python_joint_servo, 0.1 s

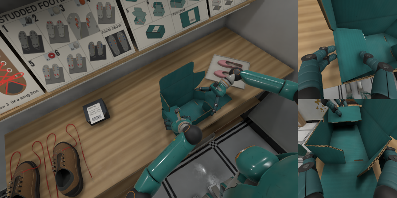R joints 47 46 -40 73 122 -65 5, 500 -117 849, -2 89 -46, 100 2 0, 126, tips 0 -82 141, 12 84 140, -12 81 142. L joints 50 39 -49 124 23 -89 151, 475 80 889, 63 -14 -77, -21 -98 1, 58, tips 0 39 146, 12 -36 146, -12 -35 146. Torso joints 477. Base. Camera 203 298 1636, 51 -19 -84, -48 -87 -10
right.servo_j([0.819, 0.807, -0.700, 1.277, 2.123, -1.143, 0.087])
right.gripper.move(0.126)
right.move_thumb(0.000, -0.082, 0.141)
right.move_index(0.012, 0.084, 0.140)
right.move_middle(-0.012, 0.081, 0.142)
left.servo_j([0.865, 0.677, -0.856, 2.160, 0.406, -1.561, 2.632])
left.gripper.move(0.058)
left.move_thumb(0.000, 0.039, 0.146)
left.move_index(0.012, -0.036, 0.146)
left.move_middle(-0.012, -0.035, 0.146)
torso.move(0.477)
base.move(0.000, 0.000, 0.000)

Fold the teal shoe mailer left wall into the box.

right.servo_j([0.820, 0.808, -0.699, 1.281, 2.122, -1.142, 0.087])
right.move_thumb(0.000, -0.081, 0.142)
right.move_index(0.012, 0.080, 0.142)
right.move_middle(-0.012, 0.082, 0.142)
left.servo_j([0.874, 0.672, -0.873, 2.136, 0.412, -1.575, 2.663])
left.gripper.move(0.054)
left.move_thumb(0.000, 0.036, 0.146)
left.move_index(0.012, -0.033, 0.146)
left.move_middle(-0.012, -0.033, 0.146)
